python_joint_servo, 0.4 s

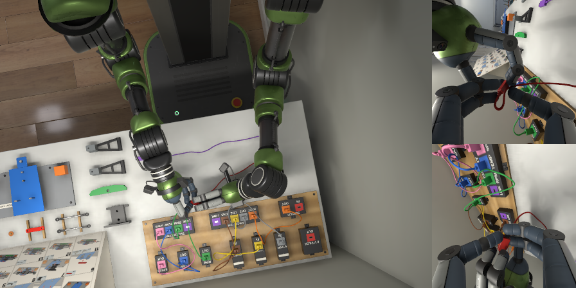R joints -12 -12 135 -2 -47 -154, 523 -97 114, 54 36 -76, -84 17 -52, 2, tips 0 -10 128, 12 7 129, -12 13 132. L joints -15 11 109 34 -100 -56, 523 -88 127, 13 -97 -21, 0 21 -98, 12, tips 0 14 129, 12 -14 130, -12 -14 131. Torso joints 546. Base. Camera 461 -22 1401, -7 2 -100, 18 98 0
right.servo_j([-0.208, -0.212, 2.356, -0.043, -0.823, -2.681])
right.gripper.move(0.002)
right.move_thumb(0.000, -0.010, 0.128)
right.move_index(0.012, 0.007, 0.129)
right.move_middle(-0.012, 0.013, 0.132)
left.servo_j([-0.256, 0.193, 1.897, 0.602, -1.743, -0.980])
left.gripper.move(0.012)
left.move_thumb(0.000, 0.014, 0.129)
left.move_index(0.012, -0.014, 0.130)
left.move_middle(-0.012, -0.014, 0.131)
torso.move(0.546)
base.move(0.000, 0.000, 0.000)

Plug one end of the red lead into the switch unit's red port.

right.servo_j([-0.209, -0.210, 2.353, -0.047, -0.822, -2.678])
right.gripper.move(0.000)
right.move_thumb(0.000, -0.007, 0.127)
right.move_middle(-0.012, 0.006, 0.129)
left.servo_j([-0.255, 0.196, 1.896, 0.605, -1.751, -0.980])
left.gripper.move(0.004)
left.move_thumb(0.000, 0.010, 0.129)
left.move_index(0.012, -0.010, 0.131)
left.move_middle(-0.012, -0.010, 0.131)
base.move(0.000, 0.000, -0.001)
